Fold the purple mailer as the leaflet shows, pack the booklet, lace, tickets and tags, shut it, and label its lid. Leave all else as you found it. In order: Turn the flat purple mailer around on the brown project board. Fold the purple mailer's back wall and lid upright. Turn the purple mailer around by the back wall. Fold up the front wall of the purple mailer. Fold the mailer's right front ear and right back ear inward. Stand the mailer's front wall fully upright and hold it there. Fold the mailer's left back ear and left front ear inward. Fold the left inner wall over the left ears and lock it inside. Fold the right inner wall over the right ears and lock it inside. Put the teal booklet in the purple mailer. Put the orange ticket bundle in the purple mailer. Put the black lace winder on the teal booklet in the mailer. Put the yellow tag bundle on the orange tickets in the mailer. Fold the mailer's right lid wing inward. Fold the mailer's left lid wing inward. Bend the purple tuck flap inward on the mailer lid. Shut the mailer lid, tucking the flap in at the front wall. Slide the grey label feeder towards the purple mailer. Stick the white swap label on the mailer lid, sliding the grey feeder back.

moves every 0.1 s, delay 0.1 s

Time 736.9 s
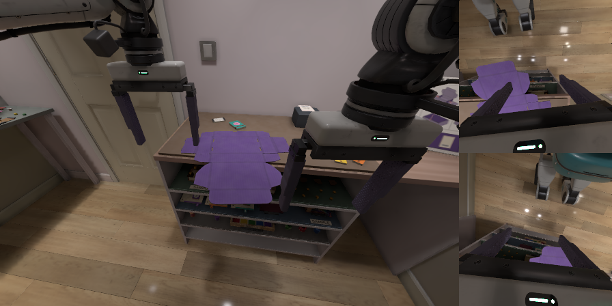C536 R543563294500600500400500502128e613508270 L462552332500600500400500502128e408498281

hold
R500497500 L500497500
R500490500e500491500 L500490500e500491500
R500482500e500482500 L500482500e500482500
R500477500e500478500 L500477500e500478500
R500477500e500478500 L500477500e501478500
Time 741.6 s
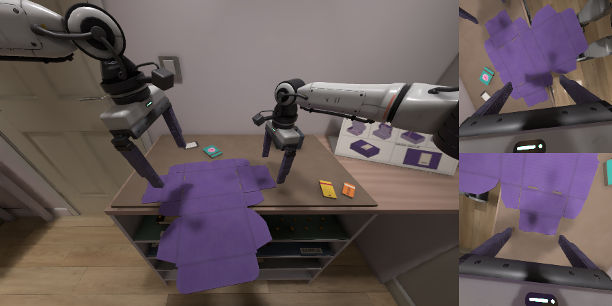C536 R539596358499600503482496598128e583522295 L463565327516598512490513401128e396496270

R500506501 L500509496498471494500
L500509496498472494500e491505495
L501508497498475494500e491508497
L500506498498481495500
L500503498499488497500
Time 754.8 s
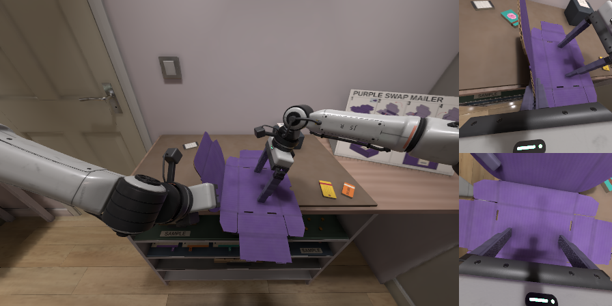C536 R526605346472596501505500600127e597532292 L490595322530575559594466496003e400515286

L516480501
L522480500e516484502
L527483500e520487504
L531488500e521493507
L530495500e522498508
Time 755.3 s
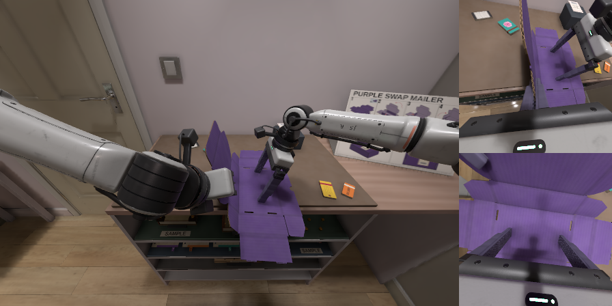C536 R526605346473596501505500600127e597532292 L498585322527576559595469498003e409506287

L527500501501501498500
L519503501501501502500
L511504502501501507500
L505503502501500513500
L502502502501500518500
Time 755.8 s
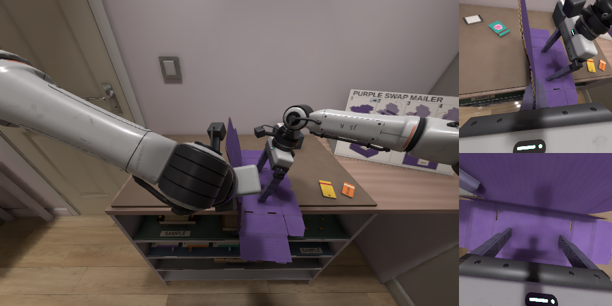C536 R526605346473596501504500600127e597532292 L507583322522578559597476496003e422503290

L501502502501500516500
L500502502501500510515
L500503502500500505500
hold
hold
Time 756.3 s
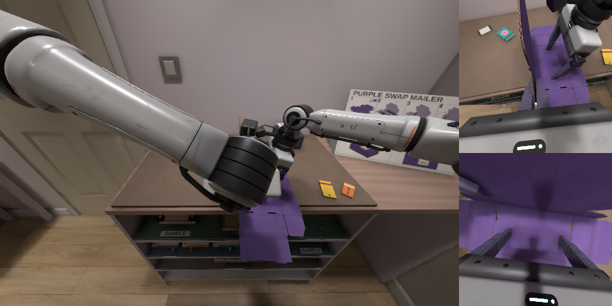C536 R526605346472596501504500600127e597532292 L508583322505580560600497496016e436498290

hold
L500504501e502498499
L500509501
L500516500500500501500
L500523500
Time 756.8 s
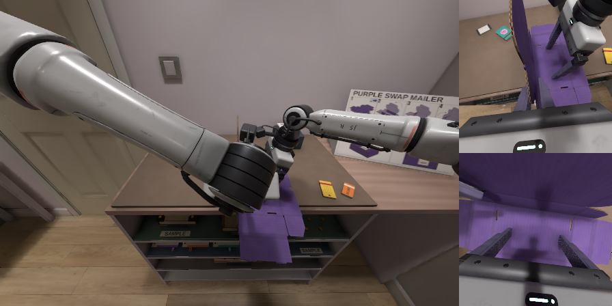C536 R526605346472596501504500600127e597532292 L507585322505580560600497496018e437498290

L500527500500500501500
L500528500500501501500
L500527500500501501500
L500525501500500501482
L501519501e510508504
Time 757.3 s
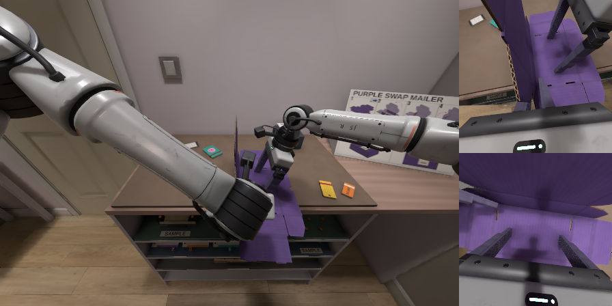C536 R526605346472596501504500600127e597532292 L507599321503580560600499496018e442505294

L501512501
L500506500
hold
L500503500
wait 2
R500504499
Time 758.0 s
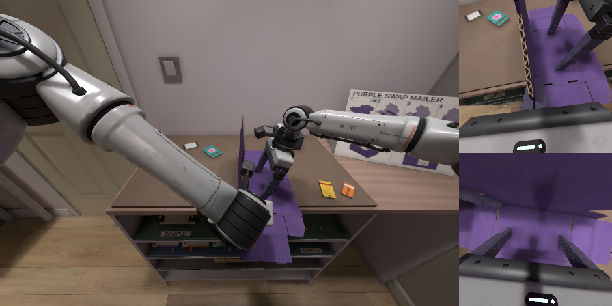C536 R526605346472596501504500600127e597532292 L507603322503580561600499496003e445508295

R502498500500500500497 L499503501
R506489500 L497502502500503501500
R510481500502500500474 L493501505499506501500
R512482498503500500500 L488500509499510501500
R513490495504500499474 L484499513500513501500
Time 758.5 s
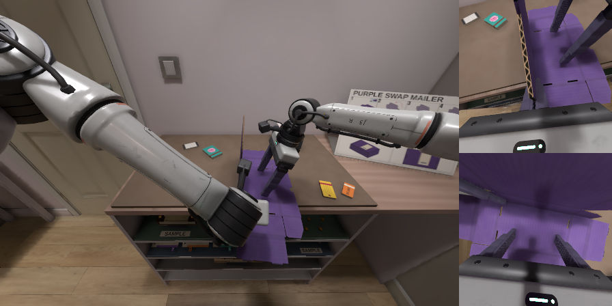C536 R529600346473596503504498600102e599530290 L506603323507580560599499489003e442507295

R514496495504500499500 L482499515500516501500
R514499494504500499475 L482499515500517501500
R513500493504501498500 L484499516500518501500
R513501491505501498476 L485500517500518501500
R512501488505501498500 L486500518499518501500e462509489
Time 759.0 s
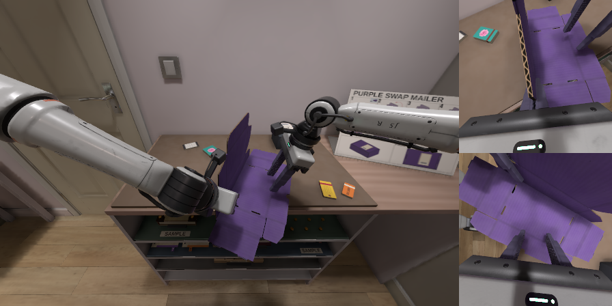C536 R536598342475596511505490599046e607528284 L497603331525580555591500459003e419507292

R511502485504500498477e513494487 L487501518499518501500e464513490
R508501483503500497500e511493488 L488501518500518501500e472511491
R507501481503501497486 L488501518500518501500e480508492
R505501479503501496500 L490501519500517501500e486506494
R503501478503500496500 L492501519500517501500e489509497
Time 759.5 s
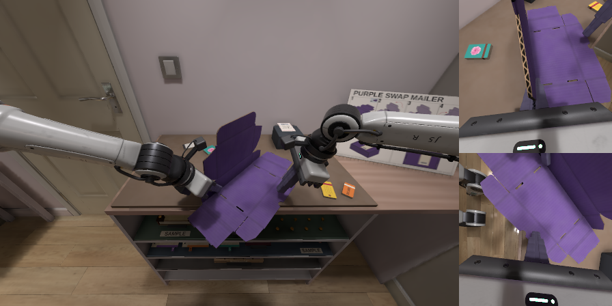C536 R542598333480596519506481598000e615526277 L490602341542580543572499431003e402512286

R500501477503500496500 L493500519501517501500e489517500
R498502477502501496500 L494500519501518501500e489528503
R494501478502501496500 L495501519501518501500e492532505
R490501480502500496500 L496502519500519501500
R485501484501500496500 L498501519500519501500
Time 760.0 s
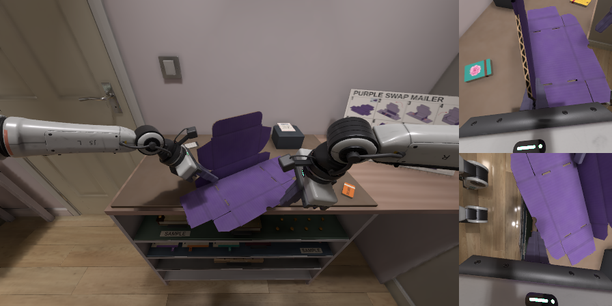C536 R540599321487596525505476597000e617523274 L486603351554580528547499412003e396524286

R482501487501501495500 L500500519501519501500
R481501489501501495500 L500501519502518501500
R480501490501500495500 L501501518501518501500
R480501492500500496500 L502501517501517501500
R481501493500501496500 L503500516501516501500
